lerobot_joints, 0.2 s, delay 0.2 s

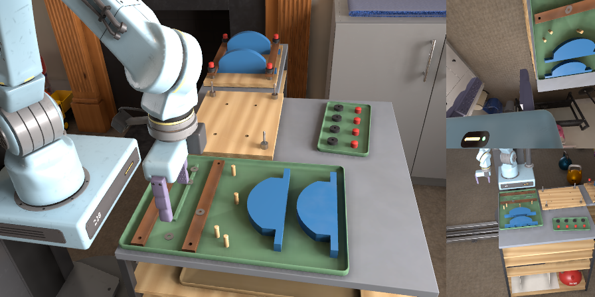R joints 30 14 9 115 -19 60 -35, 440 -156 251, 0 0 -100, 0 100 0, 72. Torso joints 421. Base. Camera 630 -621 654, -20 79 -58, 98 21 -6
{"j1.pos": 30.4, "j2.pos": 14.0, "j3.pos": 9.5, "j4.pos": 115.0, "j5.pos": -19.0, "j6.pos": 59.8, "j7.pos": -35.4, "grip.pos": 100, "t1.pos": 420.8, "forward.pos": 0.0, "left.pos": 0.0, "turn_left.pos": 0.0}

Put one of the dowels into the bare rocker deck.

{"j1.pos": 30.4, "j2.pos": 13.6, "j3.pos": 9.5, "j4.pos": 114.5, "j5.pos": -19.2, "j6.pos": 60.9, "j7.pos": -35.8, "grip.pos": 100, "t1.pos": 378.0, "forward.pos": 0.0, "left.pos": 0.0, "turn_left.pos": 0.0}
